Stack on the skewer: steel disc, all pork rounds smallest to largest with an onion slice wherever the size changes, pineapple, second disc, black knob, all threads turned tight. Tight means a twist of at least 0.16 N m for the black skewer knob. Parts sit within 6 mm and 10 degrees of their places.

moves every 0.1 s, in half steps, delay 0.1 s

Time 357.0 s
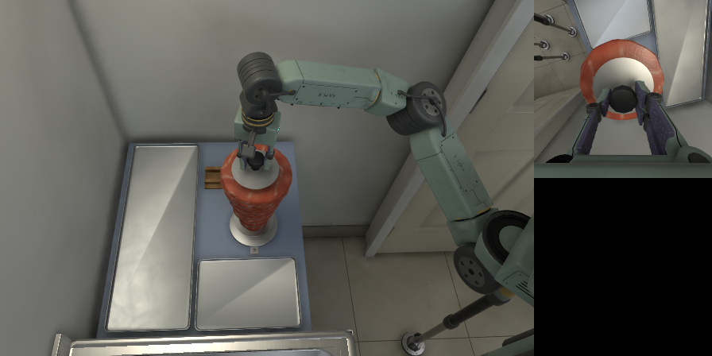C558 R496694384500600500410500543037e580664398

R500502500500604500500e503488495
R500502500500606500500e500498500
R500502500498606500500
R500502500498606500500e500500500
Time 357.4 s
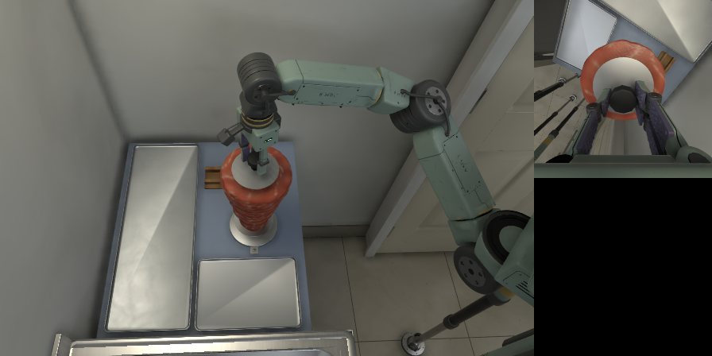C558 R496694384500600500468500595038e581662398

R500502500500604500500
R500502500500602500500e498504502
R500502500500604500500e495508505
R500502500498606500500
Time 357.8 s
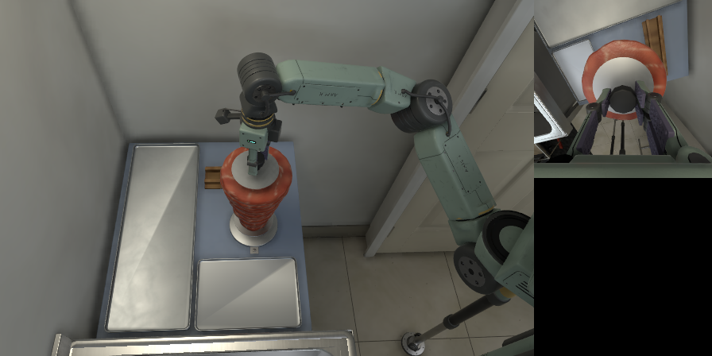C558 R496694384500600500544500590037e581662398

R500502500498606500500e498504502
R500502500500604500500
R500502500500596500500e502498498
R500502500500578500500e497508504
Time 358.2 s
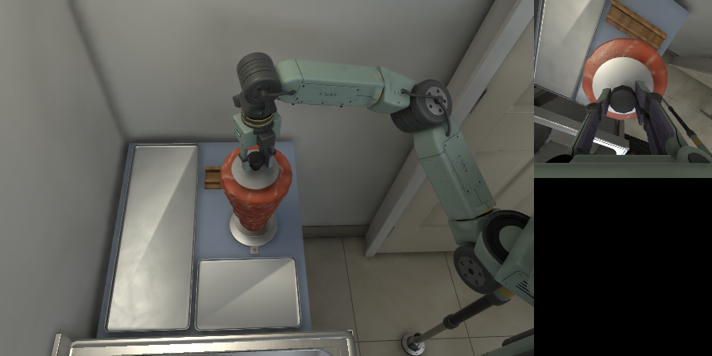C558 R496694384500600500594500533037e581661397

R500502500500560500500
R500502500500554500500
R500502500500552500500
R500502500500552500500e499506504
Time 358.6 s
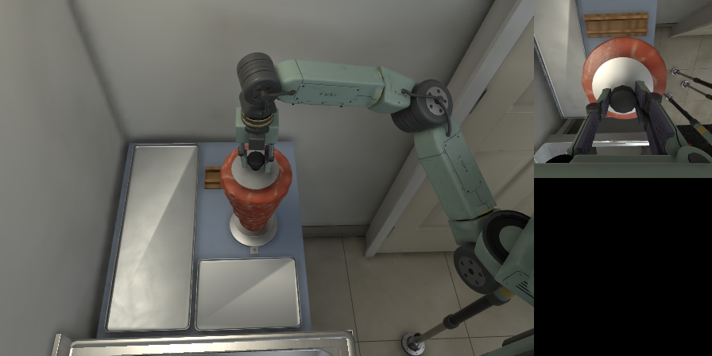C558 R496694384500600500600500495037e581661397

R500500500500500500500e500500500
hold
hold
hold
